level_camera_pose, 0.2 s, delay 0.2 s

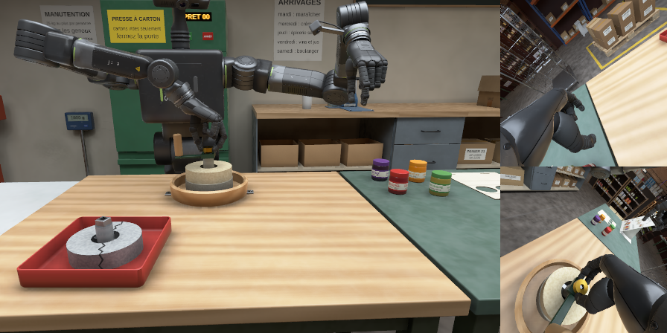R -118 188 873, -1 100 -1, 98 1 19, 22, tips 14 29 124, 24 66 125, 5 65 125, -10 42 56, -22 42 51. L 258 54 789, 0 100 0, -11 0 99, 33, tips 15 -13 124, 15 -80 125, 6 -43 74, -10 -41 66, -21 -39 60. Camera 326, 0 27 96, 100 0 0
R470547468499600499598501519022t500500500i500500500m500500500r500500500l500500500 L564513447500600500489500599033t500500500i500500500m500500500r500500500l500500500

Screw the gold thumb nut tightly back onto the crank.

R470547468500600500595500467007t506530489i498485495m500487495r500501499l501499501 L565514447500600500489500599034m500499499r500500499l500500499
